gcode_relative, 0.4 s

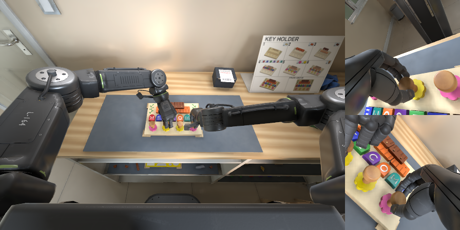R 445 -98 68, 0 0 -100, 99 13 0, 21, tips 13 22 105, 20 55 105, 5 55 105, -8 36 47, -18 35 43. L 444 31 68, -1 0 -100, 87 50 -1, 21, tips 13 -22 104, 20 -55 105, 5 -55 105, -8 -35 47, -18 -35 43. Base. Head 0 54. Camera 128 0 569, 59 0 -81, 0 -100 0

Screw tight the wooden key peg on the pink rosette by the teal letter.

T1 G91 G1 X-0.8 Y-0.8 Z-0.4 A-0.2 B0.3 C23.2 S24.9
T1 M100 (thumb) -0.8 -14.3 3.0
T1 M100 (index) 0.6 8.4 1.8
T1 M100 (middle) 0.1 5.6 1.6
T2 G91 G1 X0.3 Y-0.9 Z-0.1 A0.0 B-0.9 C21.1 S25.0
T2 M100 (thumb) -0.2 13.3 3.2
T2 M100 (index) 0.8 -6.0 1.1
T2 M100 (middle) 0.1 -8.2 2.1
